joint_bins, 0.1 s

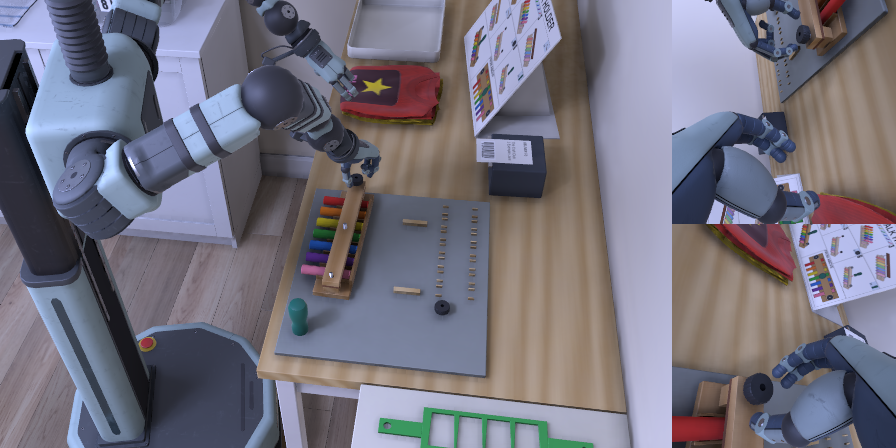R joints 117 -6 45 97 24 12 -25, 489 93 866, -1 -1 -100, 79 62 -1, 36, tips 13 15 104, 20 64 105, 5 63 105, -8 34 56. L joints 151 74 17 125 26 9 -121, 479 307 932, 46 26 -85, -50 87 0, 40, tips 13 -13 104, 20 -66 106, 5 -66 105, -8 -34 55. Torso joints 712. Base. Camera 379 -1062 1908, 4 70 -71, 100 -9 -4

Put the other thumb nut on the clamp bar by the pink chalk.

128 141 122 131 118 124 111 113 128 128 128 128 128 128 128 128 128 128 128 128 128 128 128 128 128 128 128 127 128 128 128 128 128 128 128 128 128 128 128 128 127 128 128 128
